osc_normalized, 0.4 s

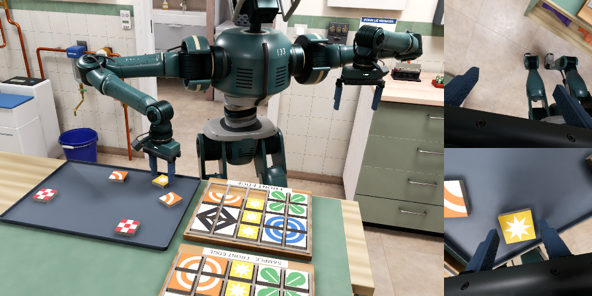R 256 -359 34, 0 -1 -100, -74 -67 1, 58. L 320 241 244, 0 1 -100, -22 -98 0, 110. Base. Camera 1247 -456 640, -85 25 -46, 26 96 3

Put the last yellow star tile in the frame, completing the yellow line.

[-0.001, 0.001, -0.072, 0.000, 0.000, 0.000, -0.05, 0.000, 0.000, 0.000, 0.000, 0.000, 0.000, -1.00, 0.000, 0.000, 0.000]
